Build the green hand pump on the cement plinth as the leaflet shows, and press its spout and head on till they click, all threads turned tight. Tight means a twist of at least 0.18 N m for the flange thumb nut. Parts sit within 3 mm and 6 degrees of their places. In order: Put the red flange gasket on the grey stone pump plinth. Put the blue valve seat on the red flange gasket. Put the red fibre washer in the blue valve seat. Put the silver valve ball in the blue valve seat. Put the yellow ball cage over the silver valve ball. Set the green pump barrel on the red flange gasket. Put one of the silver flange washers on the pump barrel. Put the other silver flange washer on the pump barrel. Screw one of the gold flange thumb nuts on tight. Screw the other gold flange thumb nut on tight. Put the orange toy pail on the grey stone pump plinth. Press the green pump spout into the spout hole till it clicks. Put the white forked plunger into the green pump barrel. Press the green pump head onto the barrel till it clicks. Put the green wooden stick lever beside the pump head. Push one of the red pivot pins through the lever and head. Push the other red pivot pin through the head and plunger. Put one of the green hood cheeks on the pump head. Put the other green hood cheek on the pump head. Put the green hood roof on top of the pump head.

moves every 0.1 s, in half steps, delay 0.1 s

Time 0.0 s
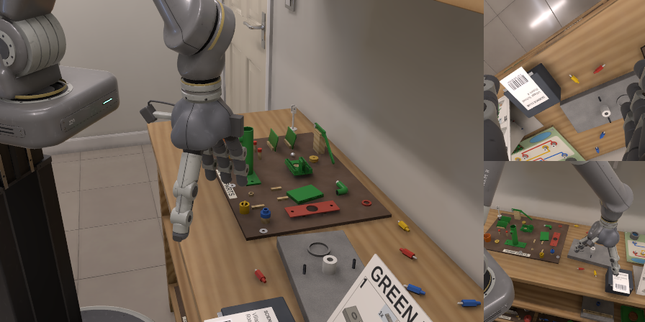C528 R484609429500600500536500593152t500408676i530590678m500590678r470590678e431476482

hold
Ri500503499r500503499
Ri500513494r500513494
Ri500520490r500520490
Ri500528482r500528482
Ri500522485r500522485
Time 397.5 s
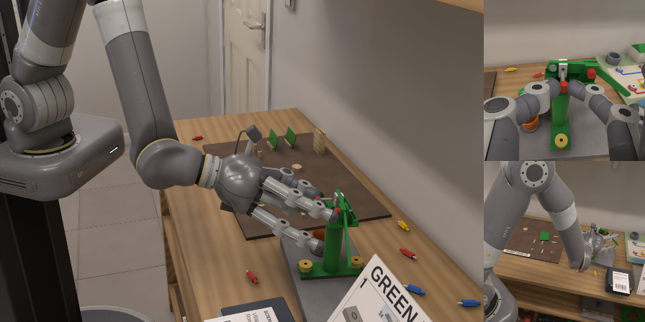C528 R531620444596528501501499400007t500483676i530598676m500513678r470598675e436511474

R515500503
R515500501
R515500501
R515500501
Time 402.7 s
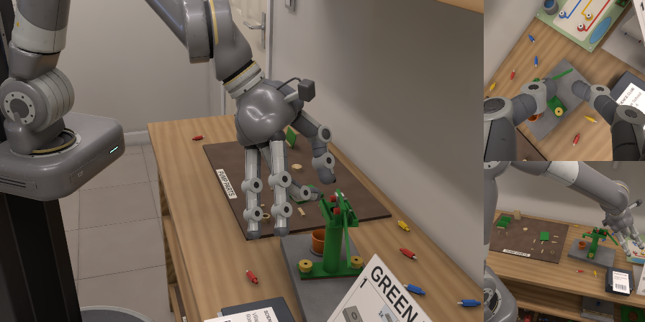C528 R530596418555582482434528430017t500479675i530622659m500519678r470625657e425502492

R550522495511538522500t500494500
R550542503509544525500m500505500
R543564511506546525500
R534576517502548526500
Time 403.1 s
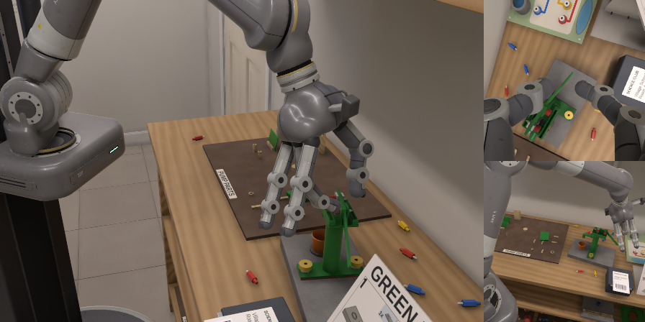C528 R540605418531592475412518456027t500474676i530622659m500524678r470625657e447512498

R525572519499548523500
R518560517496544521500
R509548512497534515500
R506538509496522511500
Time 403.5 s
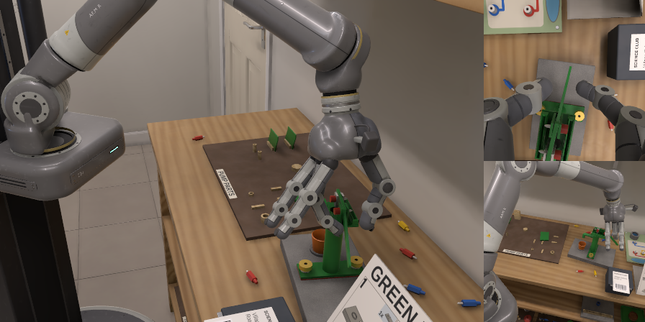C528 R544619422507594467401503487028t500473675i530622659m500525678r470625657e465528506

R501520506497510505500
hold
hold
hold
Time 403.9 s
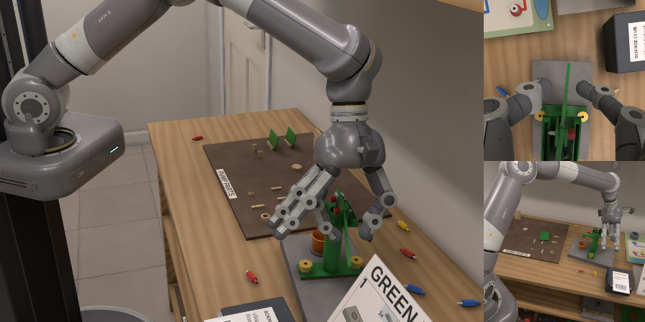C528 R544621422504594466400501492028t500473675i530622659m500525678r470625657e468531507

R501512496
R500524492502500502500
R499530488
R501528487500502500500
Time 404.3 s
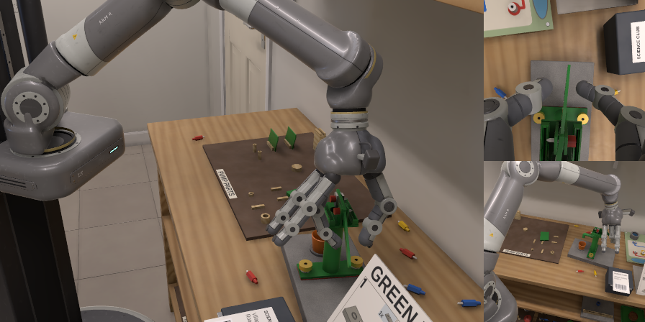C528 R544626421503594467400500492028t500473675i530622659m500525678r470625657e470533505

R501522494
R501514496500500500500t500503500i500502498m500496500
R499508496t500504500
Rm500496500
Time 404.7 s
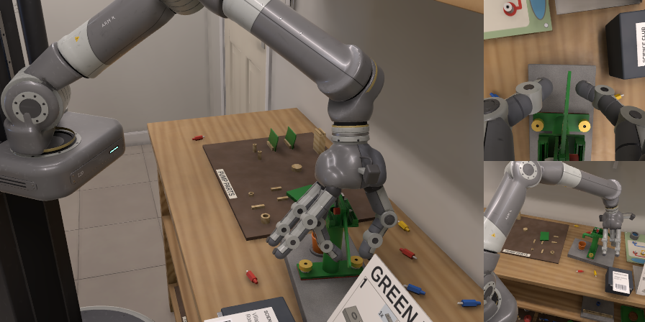C528 R544629419503594467400500492024t500475675i530622660m500522678r470625657e471535505

Rt500504500i500503497m500495500
Rt500504500
Rt500504500m500495500
Rt500504500m500495500
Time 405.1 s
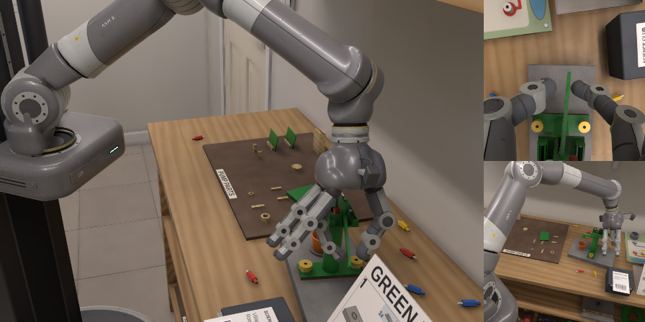C528 R544629419503594467400500492015t500479675i530621660m500518678r470625657e471535505

Rt500504500m500495500
Rt500504500m500495500
Rt500504500m500495500
Rt500504500m500495500
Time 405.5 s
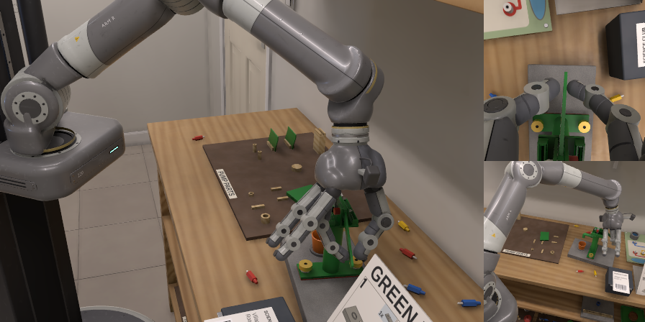C528 R544629419503594466400500492005t500484675i530621660m500512678r470625657e471535505

Rt500504500m500495500
Rt500501501m500499500
Rt500501499i500503497m500496498r500498501
Rt500502499i500501499r500496503
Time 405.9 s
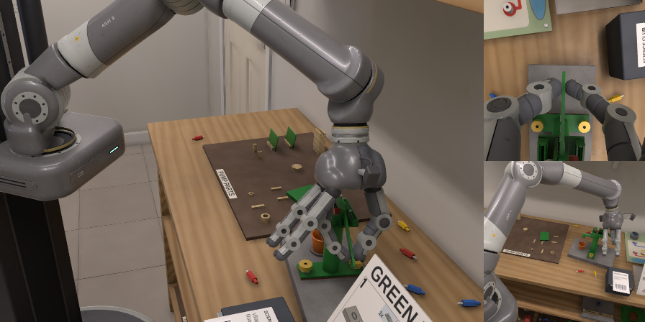C528 R544629419503594466400500492002t500485676i530621661m500510679r470624657e471535505

Rt500501499i500501500m500498499r500499501
Rt500499500i500501499m500501501r500502498
Rt500498500m500503501
Rt500496500i500500501m500504500
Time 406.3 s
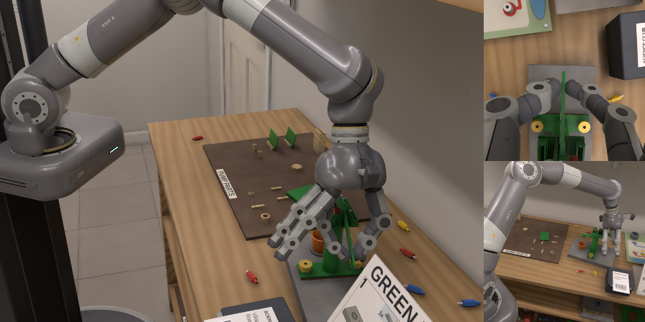C528 R544629419503594466400500492003t500484676i530620661m500511679r470623658e471535505

Rt500495500m500505500
Rt500493500i500502499m500510499
Rt500495500i500504497m500508500
Rt500497500i500506495
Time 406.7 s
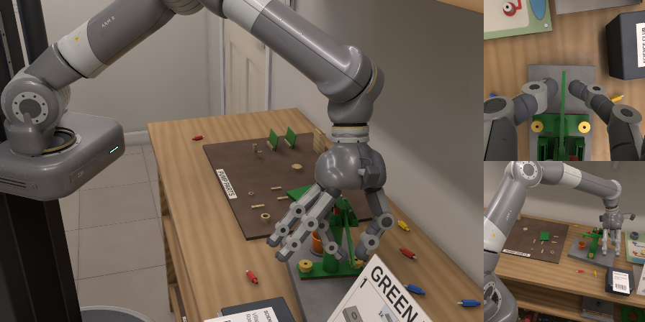C528 R544629419503594466400500492017t500478676i530621661m500519678r470624657e471535505

Rm500502500
R500496502
R499484506i500501499
R498472511
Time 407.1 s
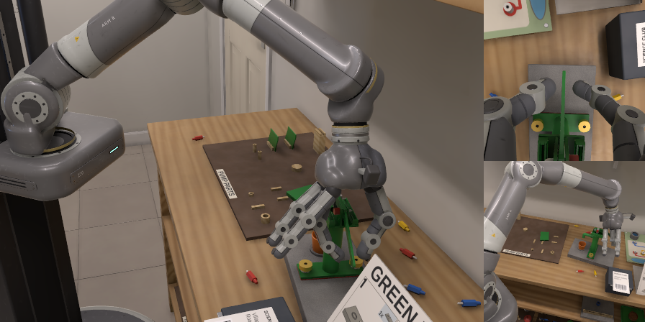C528 R544628420503594466400500492020t500477676i530624658m500521678r470624657e471534505

R498468511
R500472510
R499482506
hold
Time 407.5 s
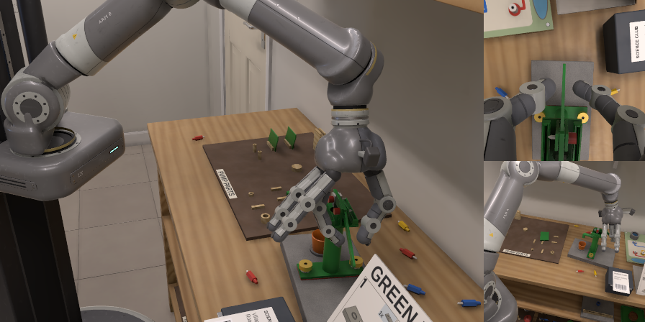C528 R544622422503594466400500492020t500477676i530624657m500521678r470624657e469532507

hold
hold
hold
R500486502m500499500
R499472504t500503499i500498502m500495498r500499501
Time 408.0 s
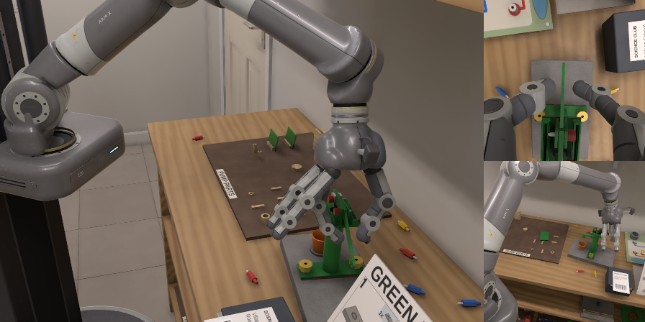C528 R544621422503594466400500492020t500477676i530624657m500521678r470624657e468532507

R497462513t500502500i500500499m500498500r500501500
R495458524502500498500t500503499i500499501m500496499r500499501
R492460539t500503499i500496503m500496499r500495505
R489464554502500498500t500500501i500504496m500501500r500499500
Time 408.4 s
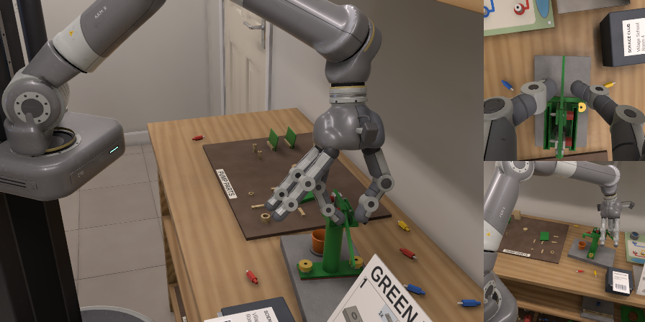C528 R543612427504594467400501492013t500480675i530622660m500516677r470623658e464527510

R487474570501500496500t500499501i500503497m500502501
R483484581501500496500t500499501r500502498
R482492586501498496500r500503497
R482498588502496498500r500503497
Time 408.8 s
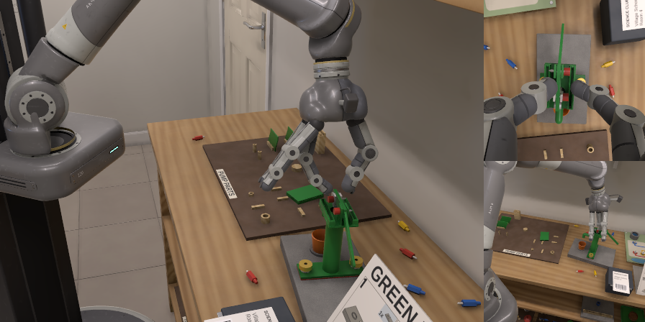C528 R539608445508594468401505491016t500479676i530624657m500518678r470621661e454519520

R482504588502484502500r500505496
R482508588505470505500r500503497
R482510588506454511500
R482510586507440513500r500505496
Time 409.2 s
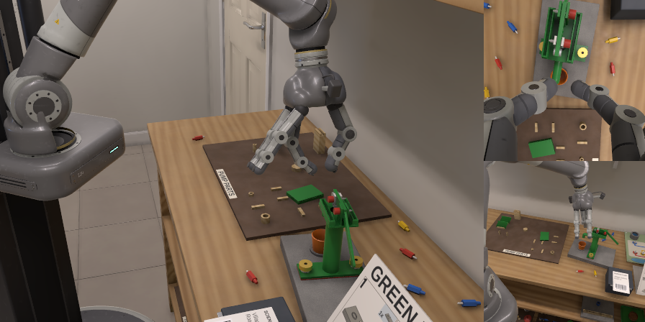C528 R535610464511595472405503470016t500479676i530624657m500518678r470620661e443512524

R482512588509436512500r500505496
R482512586508436510500
R482512586506434509500
R482510588506434507500
